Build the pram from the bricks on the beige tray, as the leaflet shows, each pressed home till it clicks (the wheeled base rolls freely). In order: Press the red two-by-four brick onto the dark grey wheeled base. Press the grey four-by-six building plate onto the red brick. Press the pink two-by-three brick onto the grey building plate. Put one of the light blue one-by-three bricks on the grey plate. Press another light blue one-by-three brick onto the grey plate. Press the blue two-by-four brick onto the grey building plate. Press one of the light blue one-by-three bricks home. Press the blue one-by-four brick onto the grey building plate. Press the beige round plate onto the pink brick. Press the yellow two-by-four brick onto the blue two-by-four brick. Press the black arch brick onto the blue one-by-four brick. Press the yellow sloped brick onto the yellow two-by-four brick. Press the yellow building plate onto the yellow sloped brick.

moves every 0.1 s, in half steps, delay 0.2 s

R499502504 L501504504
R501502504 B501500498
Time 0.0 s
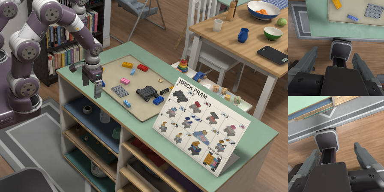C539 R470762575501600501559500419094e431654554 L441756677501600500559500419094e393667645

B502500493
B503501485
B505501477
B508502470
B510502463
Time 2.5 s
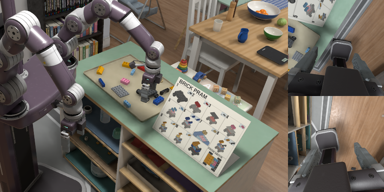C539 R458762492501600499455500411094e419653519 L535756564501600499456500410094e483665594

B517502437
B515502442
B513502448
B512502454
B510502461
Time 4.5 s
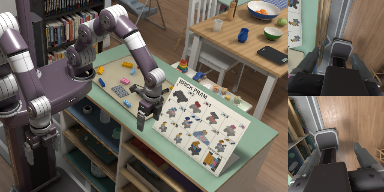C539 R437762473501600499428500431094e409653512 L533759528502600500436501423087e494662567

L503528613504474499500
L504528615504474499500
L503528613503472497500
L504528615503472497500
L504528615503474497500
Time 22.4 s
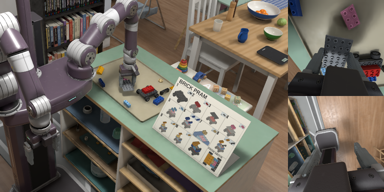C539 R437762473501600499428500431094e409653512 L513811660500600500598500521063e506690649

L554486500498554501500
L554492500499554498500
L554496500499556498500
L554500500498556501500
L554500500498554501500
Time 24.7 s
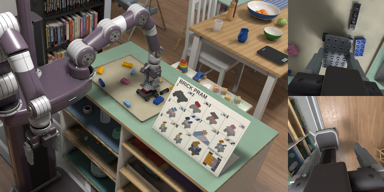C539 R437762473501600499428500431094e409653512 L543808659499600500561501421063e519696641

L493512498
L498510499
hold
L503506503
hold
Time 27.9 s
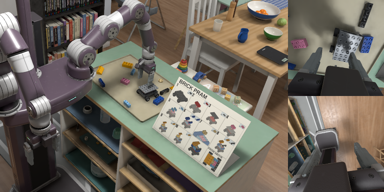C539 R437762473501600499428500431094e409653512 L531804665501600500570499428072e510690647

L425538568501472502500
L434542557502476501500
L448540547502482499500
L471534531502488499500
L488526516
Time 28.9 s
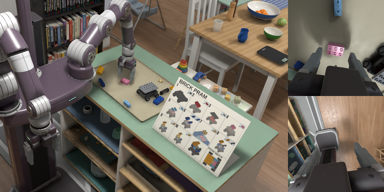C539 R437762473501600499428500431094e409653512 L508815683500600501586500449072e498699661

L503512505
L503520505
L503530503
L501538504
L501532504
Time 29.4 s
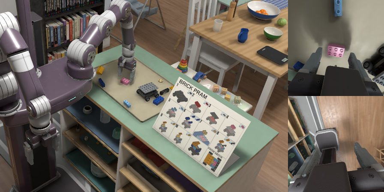C539 R437762473501600499428500431094e409653512 L508818684500600500586500449072e498702662

L503522503
hold
hold
hold
L503506503500500500460
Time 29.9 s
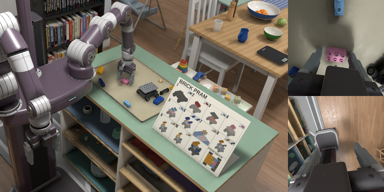C539 R437762473501600499428500431094e409653512 L508823684500600501586500449072e498705663

L503506505500500500460
L503504505500500500460
L503504503500500500490
L503504503500500500490
L505504503500500500490
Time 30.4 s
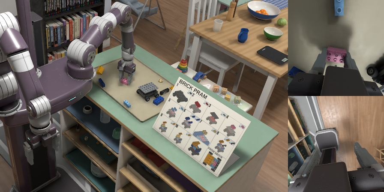C539 R437762473501600499428500431094e409653512 L508823684500600501586500449047e498705663

hold
L503506503
hold
hold
hold
L505494503
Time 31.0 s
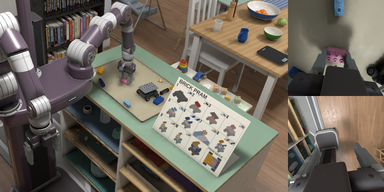C539 R437762473501600499428500431094e409653512 L508823684500600501586500449047e498705663

L506484500498498501500
L515472494498488501500
L527464486500476500500
L543462476500462500500
L554464469500452500500
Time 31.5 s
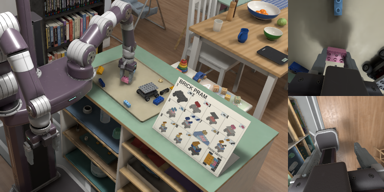C539 R436762473501600499428500431094e409653512 L511817682500600501590500457047e500700660

L559466466498446501500
L561466465498444499500
L561470463498444499500
L561472463500444500500
L561480463500444500500
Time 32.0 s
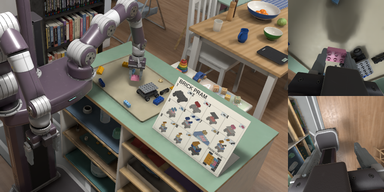C539 R437762473501600499428500431094e409653512 L525806672500600501600500504047e507692650

L561486463499444498500
L559494466498446499500
L556500469498450499500
L543512476499462498500
L531518485500474500500
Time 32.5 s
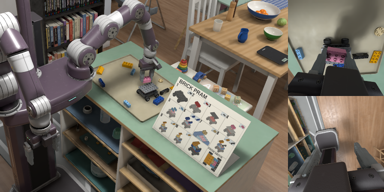C539 R437762473501600499428500431094e409653512 L539802662500600501586500551047e515690642

L517520495500486500500
L509518502
hold
hold
L503504503
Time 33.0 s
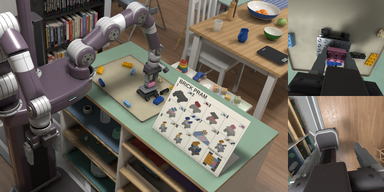C539 R437762473501600499428500431094e409653512 L543806660500600501579499561047e518694640

L503504503
hold
L503508503
L503512503
L503512503
L503510503
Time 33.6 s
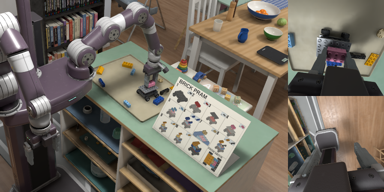C539 R437762473501600499428500431094e409653512 L543806659500600501579499561047e518694640

hold
L503506503
hold
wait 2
L503504503498500501500
hold
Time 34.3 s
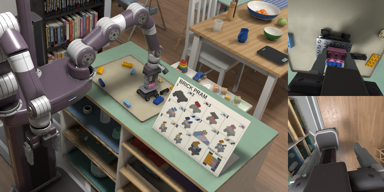C539 R437762473501600499428500431094e409653512 L543807659500600501579499561047e518695640

L503510505
L503516505
L503520503
L501524504
L501528504
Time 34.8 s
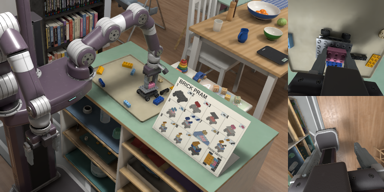C539 R436762473501600499428500431094e409653512 L543808660501600500579499561047e518696641

L503526503
hold
hold
hold
L501516502
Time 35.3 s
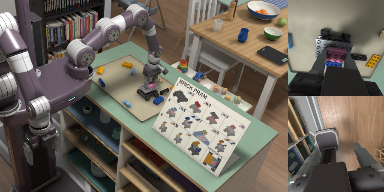C539 R436762473501600499428500431094e409653512 L543808660501600500579499561047e519697641

L501506502499498502513
L501504502
hold
hold
L503500503
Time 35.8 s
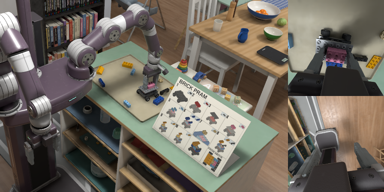C539 R437762473501600499428500431094e409653512 L543809659500600500579501562060e518696641

L503494505
L503484505500502500500
L501472502500506500500
L497464497499512502512
L489470489497524503500
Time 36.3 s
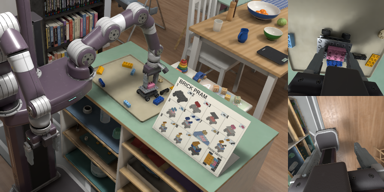C539 R437762473501600499428500431094e409653512 L543804659500600500580500560060e517693640

L478482481495538503500
L473492476495548505500
L470498475493552506500
L470502473491554505500
L468504471491556505500
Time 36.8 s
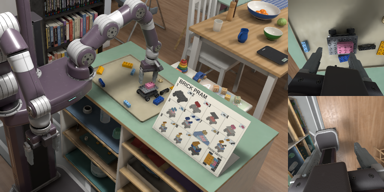C539 R437762473501600499428500431094e409653512 L536799653496600497596504529072e515686637

L468510471491556505500
L468518471491554505500
L468526471490554503500
L467530469488554503500
L468530471488554503500
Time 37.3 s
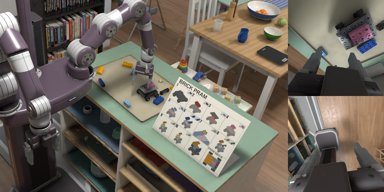C539 R437762473501600499428500431094e409653512 L527802645491599493597508479072e514685636

L468530471488554503500
L468532471488554501500
Re492504486 L468532471487554499500e506492492
L475532478489546499500
L481534482492534500500
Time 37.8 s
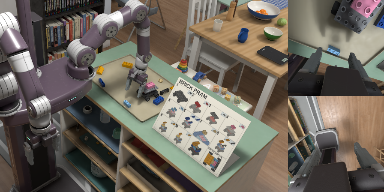C539 R437762473501600499428500431094e409654512 L518809636485598489575504434072e517689636

L489530490494520502500
L495522497498510501500
hold
L502506501
hold
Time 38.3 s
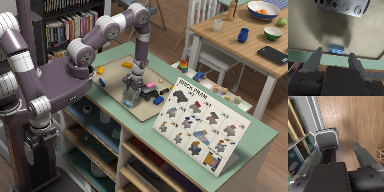C539 R437762473501600499428500431094e409654512 L515815633483598488562501421072e519694637

hold
Re486510493 L503512503
L502520501498500499500
L502530501
L505536503
L502534501
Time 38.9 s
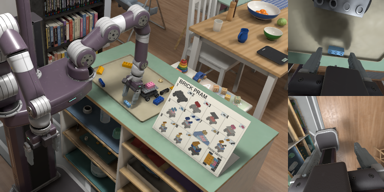C539 R437762473501600499428500431094e408655513 L515818633484598487562500422072e519696637

L502522501
hold
hold
L503504503500500500460
L505504503500500500460
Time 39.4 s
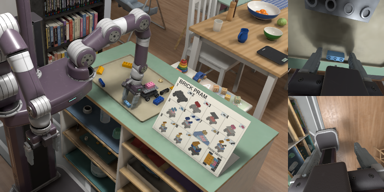C539 R437762473501600499428500431094e408655513 L515822633484598487562500422072e521700638

L505504503500500500460
L503506503500500500490
L502506501500500500490
L502504501500500500490
hold
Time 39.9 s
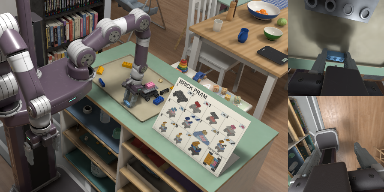C539 R437762473501600499428500431094e408655513 L515822633484598487562500422047e521701638

L503504503
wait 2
L503494503
L505484505500498500500
L509472512502488499500
L513464519502476499500
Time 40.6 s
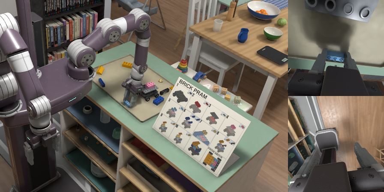C539 R437762473501600499428500431094e408655513 L515821633484598488562500422047e520699638

L522462529503464497500
L529464538503454497500
L532466543503448497500
L533468545503444497500
L535470545503444497500
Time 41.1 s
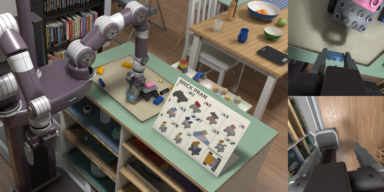C539 R437762473501600499428500431094e408655513 L519811639490599487582501443047e515690640

L534470543501446498500
L534470543499446498500
L532472543499446498500
L533480545499446498500
L533486545498444499500
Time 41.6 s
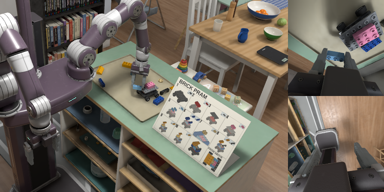C539 R437762473501600499428500431094e408655513 L527801650499599485600500490047e510685642

L535490545495444497500
L535494545495446497500
L532500541495448497500
L531502539495452497500
L525510533496464499500
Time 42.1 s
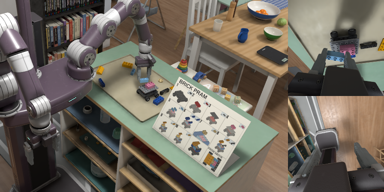C539 R437762473501600499428500431094e408655513 L534797661508598484592499540047e507687647

L519518524498476499500
L512520513499488498500
L506516507
hold
L505506503
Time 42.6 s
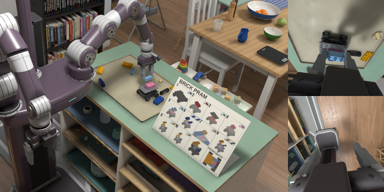C539 R437762473501600499428500431094e408655513 L538800666513598484579499561047e508692650

hold
hold
L503510503498500501500
L503518503
L503524503
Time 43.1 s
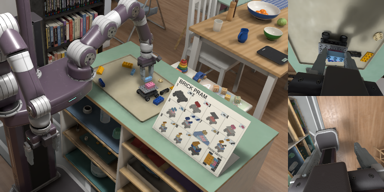C539 R437762473501600499428500431094e408655513 L538801666513598484579499561047e508692650

L505526505
L505522503
L507516502
hold
hold
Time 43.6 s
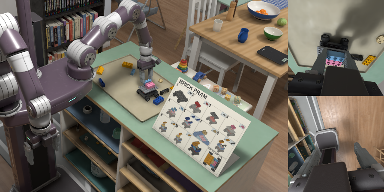C539 R437762473501600499428500431094e408655513 L538806666513598483579500561047e509696651

hold
L503504505
L505506505501498502500
L505510505
L505514505
L505518505
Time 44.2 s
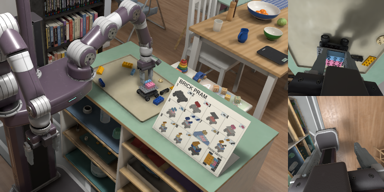C539 R437762473501600499428500431094e408655513 L538806666513598484579500562047e509696651

L505520505
L505522503
L505524503
hold
hold
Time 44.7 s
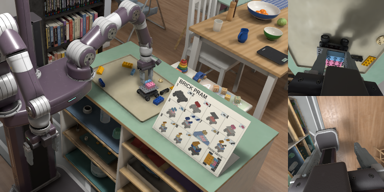C539 R436762473501600499428500431094e408655513 L538807666513598483579500562047e509697651

hold
L504516501
L504512501
L504506501
L504502501
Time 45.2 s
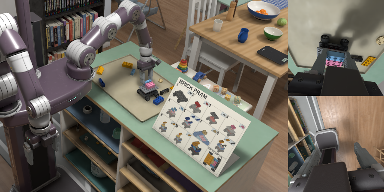C539 R437762473501600499428500431094e408655513 L538807666513598484579500562047e509697651

L504500501
hold
hold
hold
R503502503
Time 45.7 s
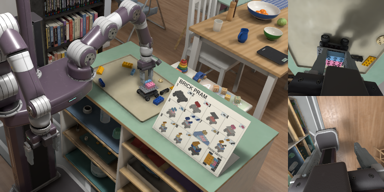C539 R437762473501600499428500431094e408655513 L538806666513598484579500562047e509696651

hold
hold
L505504505
hold
hold
L507504504
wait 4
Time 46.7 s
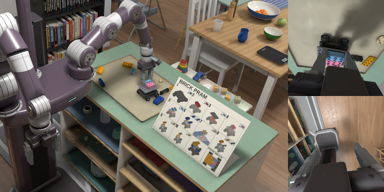C539 R437762473501600499428500431094e408655513 L538806666512598484579500562047e510696651

hold
L505504503
hold
hold
L507510502
L507516502
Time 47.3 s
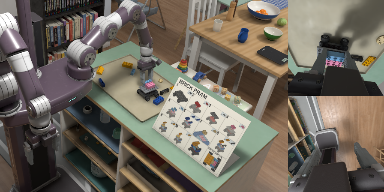C539 R436762473501600499428500431094e408655513 L538806666512598484579500562047e510696651

L505516503
L507516502
L507516502
hold
L504516501
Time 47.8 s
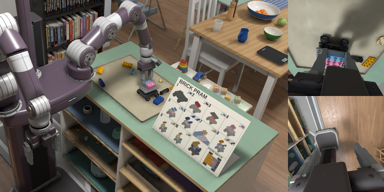C539 R436762473501600499428500431094e408655513 L539807666513598484579500562047e510697651

hold
hold
hold
hold
hold
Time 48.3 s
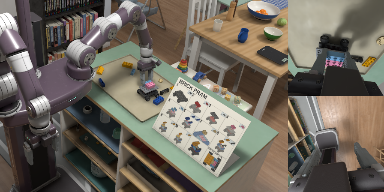C539 R436762473501600499428500431094e408655513 L539808666513598484579500562047e510698651

L504510501
L504506501500500500513
L505504503
hold
hold
L505500503
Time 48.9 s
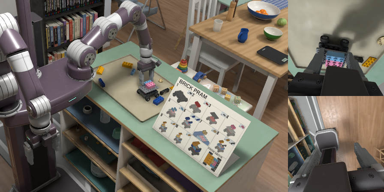C539 R437762473501600499428500431094e408655513 L539808666513598484579499562060e510697651

L505492503
L503482505
L500472516501496502500
L494470533502490506512
L485490560502480508500
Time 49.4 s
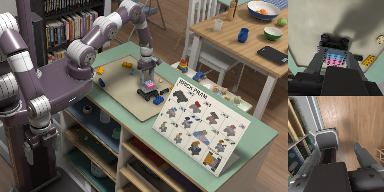C539 R437762473501600499428500431094e408655513 L538805666513598485579499562060e509694650

L475512585505470511500
L469530601506462513500
L467536610507460512500
L466540613509458512500
L465540611511460511500
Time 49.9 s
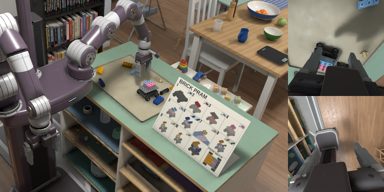C539 R437762473501600499428500431094e408655513 L531804684507599490561503579072e504701658

L469542601513464509500
L477542585510470508500
L489536559507480504500
L499528533505492503500
L505516517504498501500
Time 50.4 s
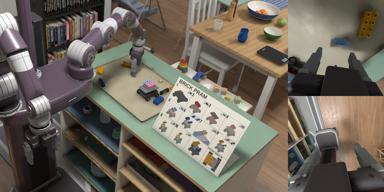C539 R436762473501600499428500431094e408655513 L522813708501600498533501594072e499717666

hold
L506506509
hold
hold
L502512508
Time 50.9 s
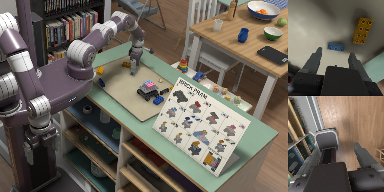C539 R436762473501600499428500431094e408655513 L521815710500600501531499595072e499719666

L500520508
L500532508499498502500
L504538507
L506536507
L506524507
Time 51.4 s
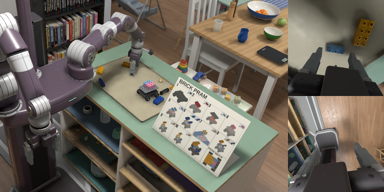C539 R436762473501600499428500431094e408655513 L520819710499600500530500595072e499723666

L505514509
hold
hold
L506506509500500500460
L506506509500500500460
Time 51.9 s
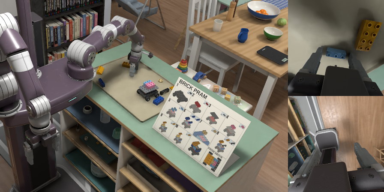C539 R436762473501600499428500431094e408655513 L520823710499600500530500595072e499725666

L506506507500500500460
L506506507500500500490
L506506509500500500490
L506506509500502500490
hold
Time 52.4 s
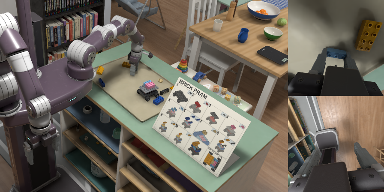C539 R436762473501600499428500431094e408655513 L520823710499600500530500595047e499725666

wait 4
L505504509
hold
L504506507
hold
hold
